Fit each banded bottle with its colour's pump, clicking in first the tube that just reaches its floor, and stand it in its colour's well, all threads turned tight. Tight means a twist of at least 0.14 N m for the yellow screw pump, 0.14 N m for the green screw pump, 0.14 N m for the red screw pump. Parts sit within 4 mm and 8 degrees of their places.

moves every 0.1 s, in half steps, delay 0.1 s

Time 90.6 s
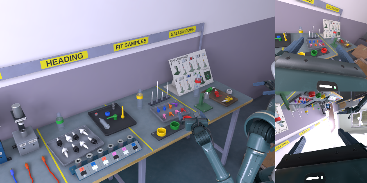C531 R691701595401507490510495401110e784742553 L570702528491508599600503509110e613748433

hold
B504500500
B513501500
B526502499
B539503499
B549503499
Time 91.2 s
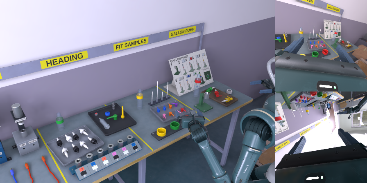C531 R687701601401507490510496401110e780742558 L566702534491508599600503509110e610748438

B556503499
B559504498
B561504498
B560504499
B555504499
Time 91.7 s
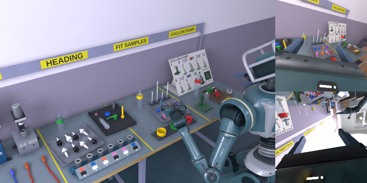C531 R667701626401507490509495401110e761742581 L545702560492508599600503508110e590748463

B548503499
B538502499
B526502499
B513501500
hold
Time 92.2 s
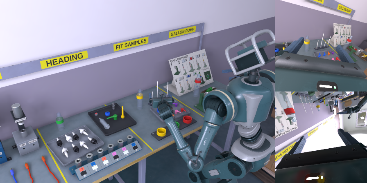C531 R654701643401507491509495401110e746742600 L532702578492508599600503508110e574748482

hold
hold
hold
hold
hold
R498502499489500502460 L503502507500502500466
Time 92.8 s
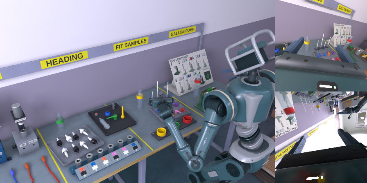C531 R654701643401507491509495401110e746742601 L532702577492508599600503508110e574748482

R496504495475498504460 L505504514500504500500
R493506493454496506460 L511506525497508500500
R489508492434496509460 L517508537496514502500
R488506496421496514460 L525512550496518502500
R488502503413498518460 L533514561494522501500
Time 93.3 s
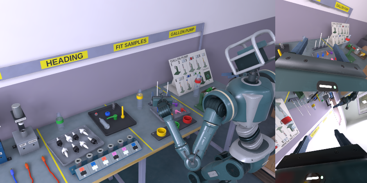C531 R652702642401498488512463408081e746743598 L535703583499509600600504501081e570747484

R488496516410500521468 L538516567494524501500
R489494529411502524500 L541518569494524501500
R490496545412506525500 L544518572494524501500
R492500559417512526500 L547516571496526502500
R492508573420520526500 L550516571496526502500
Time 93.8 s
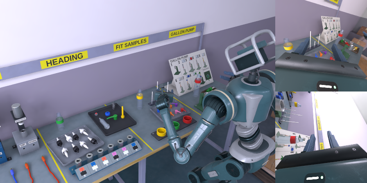C531 R649702648405470503527410465040e743746591 L546708601521514597598504479076e559744493

R492518583426526520500 L551516569494526501500e472500569
R490530589432530512500 L554518572494526501500e481502578
R487542587438532504500 L554518572496526502500
R484554577446532493500 L556518570496526502500
R482564566452530480500 L556518570497526500500
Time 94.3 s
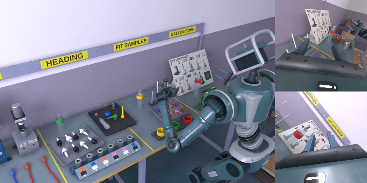C531 R646708670417471548543412520040e747742596 L560713621544519588589504455076e552744513

R478572554460528466500 L557520571497526500500
R482574539468522455500e503386621 L557520568494524501500
R486572522476514445500e485412593 L557520568497524500500
R491568506480506439500e474442570 L556522566497524500500
R496562495485496432500 L556524566497524500500
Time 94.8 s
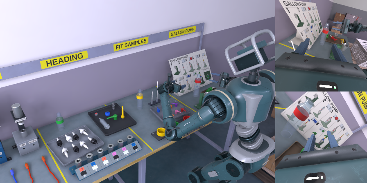C531 R641727683430517569521412543040e753714628 L577718640564522574575503434076e553742536

R500554483489488430500 L557524568497526500500
R508542476493480428500 L555522567497524500500
R514534471494472424500 L553524563497522500500
R526522472496466423500 L541522552497518500500
R536514471498460422500 L534518542497516500500
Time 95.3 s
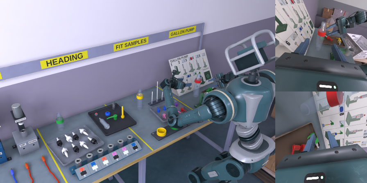C531 R642740679451565558458424549040e744708639 L592725658580524556557501418076e559736558

R546506474498458422500 L522512528500510500500
R548498478495456425500 L513508517500506500500
R546496484492458430500 L507504507
R541498491489466440500
R527504497488478459500
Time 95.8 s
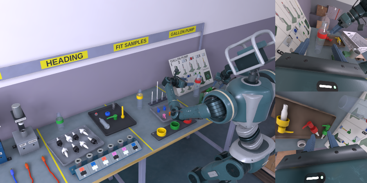C531 R654742672489590542405478522040e734706647 L598728665585524547549500413076e564731567

R509512501489490477500
R502510501494496488500
R500504500
hold
hold
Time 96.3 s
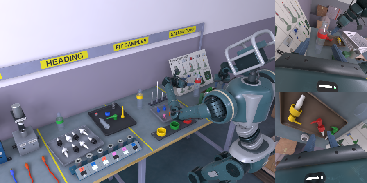C531 R658743672505594534401501512040e729706650 L598728665585524548549500413076e564731567

hold
R500506503500500500497 L505502504500500500494
R501514506500500500497 L514504508
R502526511 L528510516
R503538517 L541514522e530502517
R502546521502498501500 L550516526e535502520
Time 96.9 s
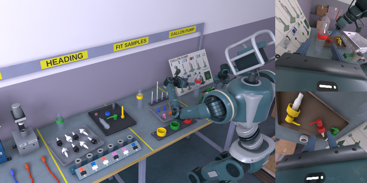C531 R658746673505594534401501512037e729707650 L602729667585524548549500413070e565731569

R502552521 L556518528e535500523
R501548518 L553518529
R501540516 L547516527500500500483
R502532511 L536514521
R501526508 L527510514
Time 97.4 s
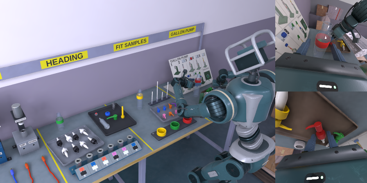C531 R658759678504594534401500511037e730710648 L616734675585524547549500413070e575731575

R501514506 L514506508
L505502504
R500500500
R500500500499500502463 L500500500500500500460
L500500500500500500460
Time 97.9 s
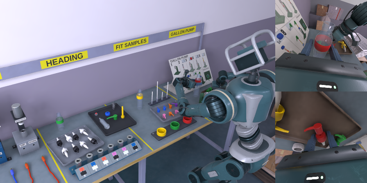C531 R659763680504594535401500511037e730711648 L620735677585524548549500413053e577730576

L500500500500500500460
L500500500500500500490
L500500500500500500490
L500500500500500500490
L500500500500500500490
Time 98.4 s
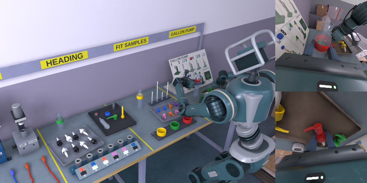C531 R659763680503594534401500511030e731711647 L620735677585524548549500413041e577730576

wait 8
R500486497 L501492498
R499470494 L498478499
R506456492497504510500 L483450493500496500500
R509446491496512526500 L467422484500494500500
R511440491492526549500 L450406476500490500500
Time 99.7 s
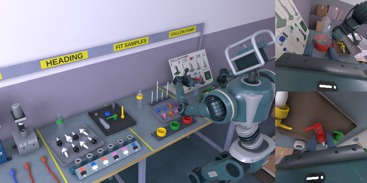C531 R659758679502594534401499511030e733708647 L619732677584524548549500413040e575729576

R510438493489540563500 L440402474500486500500
R505432496488550568500 L440414474500484500500e457490481
R498428499486556567500 L449434478500486500500e469492482
R492432504484558563500 L457456484500486500500e476496482
R487434508482558559500 L462468487500484500500
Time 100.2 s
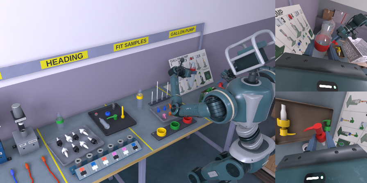C531 R661741677466588533423454545030e753692635 L604708670578525558560500420040e563726571

R483440513479558556500 L470482490500484500500
R481446516476556554500 L474492491500484500500
R476452520472554552500 L476496492501484498500
R469456522471552550500 L477494494501484498500
R464462526472550549500 L476492495500484500500
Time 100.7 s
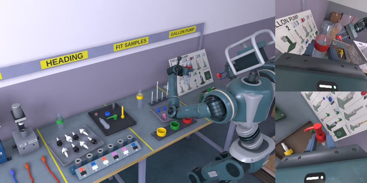C531 R657724680443569544490441580030e758683630 L595702667568525569571500430040e558728565

R460466528472550549500 L477490494500486500500
R455466532472550549500 L477486494500488500500
R450464535473550547500 L480482493500490500500
R447464536476546547500 L486484495
R450468531482538539500 L491490499500496500500
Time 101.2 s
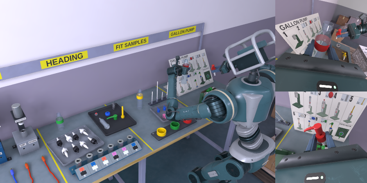C531 R644713689438553559557479579030e750695638 L589698665557525578581500441040e555728562

R463476520488528526500 L496496499
R476482510495516514500
R489490505 L501500498
hold
R501500498500500500500
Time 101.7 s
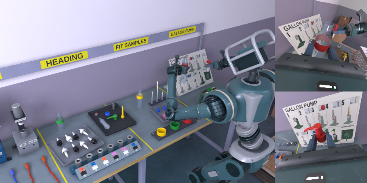C531 R635707695442545568576500565030e738705645 L587697665556525579582500442040e554728562

hold
hold
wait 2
B500502502
B500507508
B500513515
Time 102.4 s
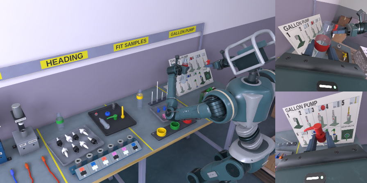C531 R635707694442545567576500565030e737705645 L587697665556525579582500442040e554728561

B501520523
B502526529
B502530534
B501532537
B501532537
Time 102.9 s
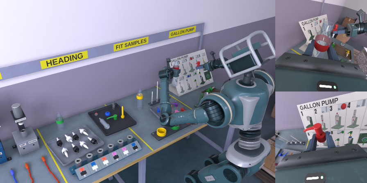C531 R614707687437545563570500571030e717705646 L569697654549525583586500449040e543728545

B502531536
B502529533
B501524527
B501518521
B501511514
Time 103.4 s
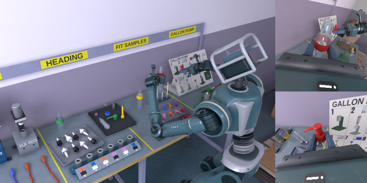C531 R578707669428545553559500581030e689705644 L538697629537524590592500462040e529728521

B500505506
hold
hold
hold
hold
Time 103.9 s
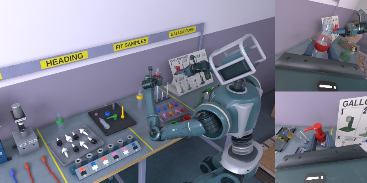C531 R573707665427545551557500582030e684705643 L533697625535525591593500464040e527728516

hold
R500522500
R500542503
R500536503
R502522501
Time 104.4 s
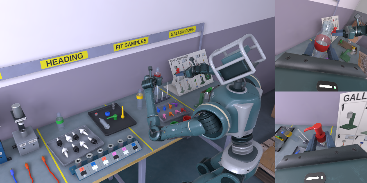C531 R573711665427545551557500582030e685706642 L533697625535525591593500464040e527728516

R502512501
R500510503
hold
hold
hold
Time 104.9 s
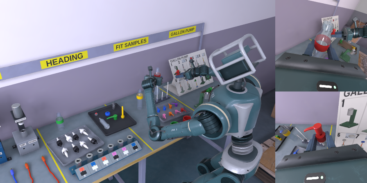C531 R573715666427545551557500582030e686707642 L533697625535525591593500464040e527728516

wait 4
R494500498502502501500
R485500497503508502500
R471500496505516506500
R459498495507522507500
R451496496509526509500
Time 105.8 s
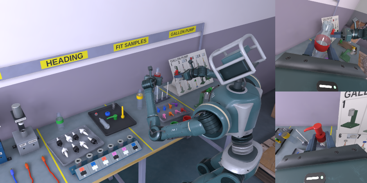C531 R570715665428543555561500580030e680712642 L533697625535525591593500464040e527728516

R450496498507526510500
R456500505505520506500
R469502515503510502500
R480502518
R488502513500500503500
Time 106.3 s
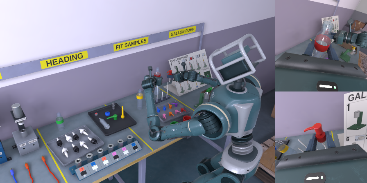C531 R558715666439535571576500565030e660722640 L533697625535525591593500464040e527728516

hold
hold
hold
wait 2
R499500502
R499500504
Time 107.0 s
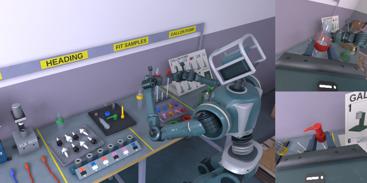C531 R556715668439534571576501565030e659723640 L533697625535525591593500464040e527728516

hold
hold
R500502500
R500506500
R500508500
R500510500
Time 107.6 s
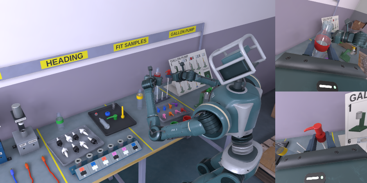C531 R556715669439534571576501565030e659723640 L533697625535525591593500464040e527728516

R500512500
R500512500
R500510500
R500510500
R500512500498500499500
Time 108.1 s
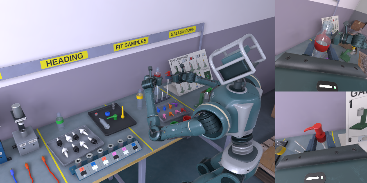C531 R556718669439534571576501565030e660724639 L533697625535525591593500464040e527728516

R500516500e500496503
R500520500496500495500
R502526501
R502528501
hold
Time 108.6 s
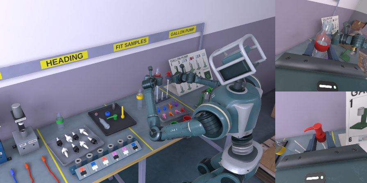C531 R556719668438533572576500565030e660723640 L533697624535524591593500464040e527728516

hold
R499522502 L502508504
R499518502 L505516506
R499508502497500498500 L513526509
R500498503498500499500 L519536511
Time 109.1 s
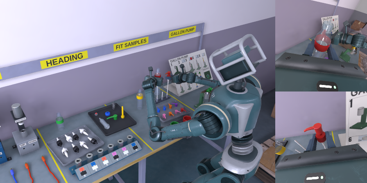C531 R556719668439533571576500565030e660723640 L534698625535525591593500464040e528729516

R500488503 L527550514500502500500
R500478500 L531556515
R501476498 L526550512
R500478500 L523542509
R500480500 L517528507
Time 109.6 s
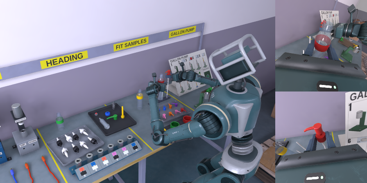C531 R556716669439534571576500565030e659722641 L541710628535524590593500463040e533735515

R500476500 L509518504
R498462499 L503508502
R499448492500494497500
R495434469497470490500
R493420445495446484500
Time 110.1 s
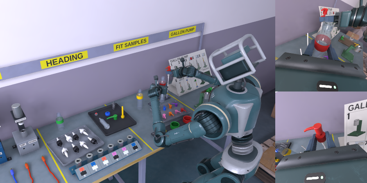C531 R555706668438535570575500566030e657718642 L544716629535525590593500463040e535737515

R492410430491434481500
R489406423492428484500
R492406423494424488500
R496406423495426494500
R497412429497432498500
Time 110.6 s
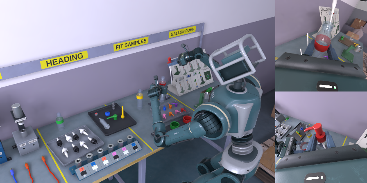C531 R553682650416549521523497597030e656702648 L544716629535524590593500463040e535737515

R497430439497442500500
R498452459497460500500
R500470476497476500500
R501486488
hold
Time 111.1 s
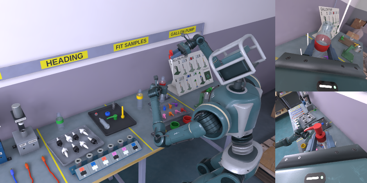C531 R552665636416550481478500598030e647695648 L544716629535525590593500463040e535737515

hold
hold
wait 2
R495492496499500504500
R489480492500500507500
R482462484499500512500
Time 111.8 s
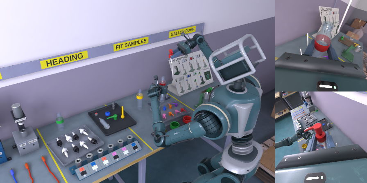C531 R552663635415548478475500597030e646695648 L544716629535525590593500463040e535737515

R474446478495500516500
R466444475496500519500e474482496
R463452473497500518500e470486493
R464474471497500510500
R469502475
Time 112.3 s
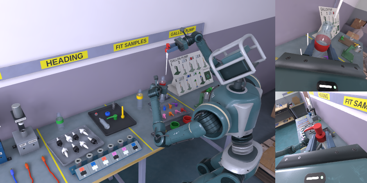C531 R543650628409535477475499597030e639691647 L544715629535525590593500463040e535737515

R482524484499500502500 L500502500
R492538494
R499550502
R500558500
R500564500
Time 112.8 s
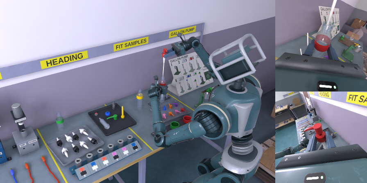C531 R539659626409533477475500597030e638696646 L544716629535525590593500463040e535737515

R500570500
R500572500
R500574500
R499564502
R500554500
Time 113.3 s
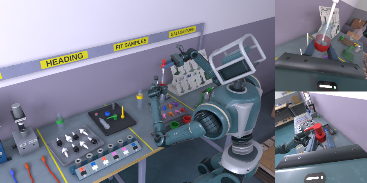C531 R539679626409534477475500597030e645709645 L544716629535525590593500463040e535737515

R500538500
R500522500
R500510500
hold
hold
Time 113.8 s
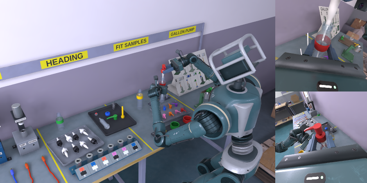C531 R539686626409534477475499597030e648714643 L544716629535525590593500463040e535737515

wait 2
R500504500
R500510500
R500520500
R502528501501500498500
R502532501500500497500
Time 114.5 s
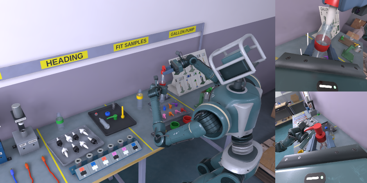C531 R539689626409534477475500597030e649715643 L544716629535525590593500463040e535737515

R500532500
R500528500
R500524500
R500518500
R500514500
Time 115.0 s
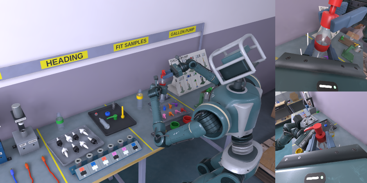C531 R540697626409535477475500597030e652719642 L544716629535525590593500463040e535737515

R500510500
R500508500
hold
hold
hold
R500504500501500498540
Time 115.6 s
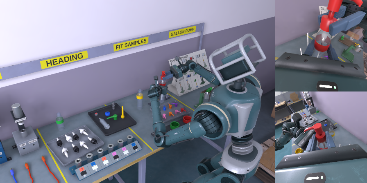C531 R540699626409534477475500597030e653720641 L544716629535525590593500463040e535737514

R500504500502500497540
R500502500505500486540
R498502499508500471540
R498502499512500452534
R500502500517500439500
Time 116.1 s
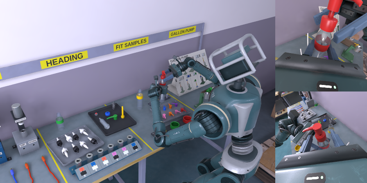C531 R539700626416550478475500597066e650716643 L544716629535524590593500463040e535737515

R502500501521500431500
R504502501519500430500
R506502502519500430500
R507502500521498431500e417394464 Le498500499
R506502499522486439500e438388463
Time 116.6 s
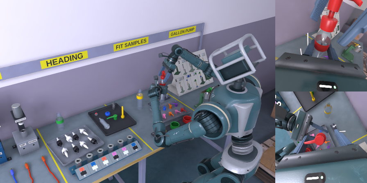C531 R540700626465593491474500597087e625691642 L544716629535525590593500464040e535737515

R506498502520470452500e451406459
R503498502515448469500e469424465
R500500503510428483500e485446477
R500500503505412494500
R502500501501404498462e502484497
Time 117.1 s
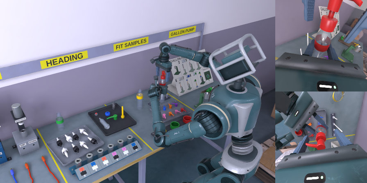C531 R541700626499600500440499580087e613667633 L544716629535524590593500463040e535737514

R500502500500398500500
R500500500500402500500e503496500
R500500500500410500500
R500498500502422501500
R500502500500446500500
